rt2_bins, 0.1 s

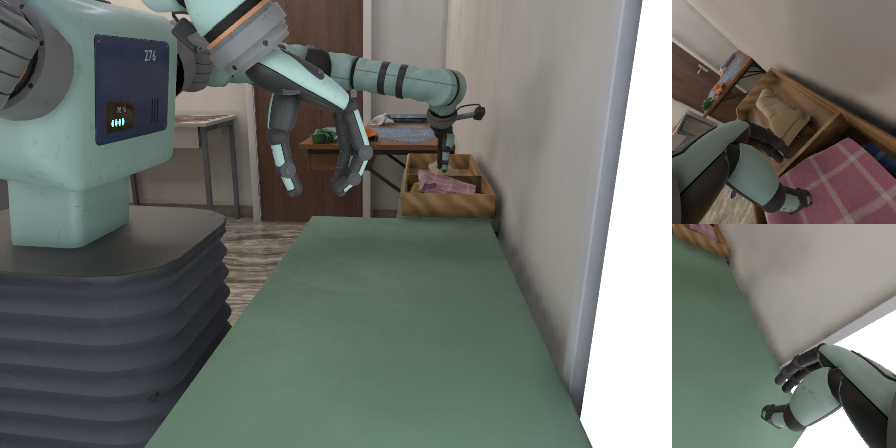R 404 -236 203, 0 0 -100, 91 41 0, 26, tips 12 20 104, 18 59 105, 3 58 105. L 557 546 76, 0 -5 -100, -1 -100 5, 45, tips 13 -10 105, 18 -68 106, 4 -68 106. Base. Camera 489 -668 297, -15 95 -29, 99 15 -1

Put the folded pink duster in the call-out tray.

0 128 128 128 128 128 128 172 128 128 128 128 128 128 128 128 128 127 126 131 129 127 128 94 128 129 128 128 127 128 128 127 128 128 128 128
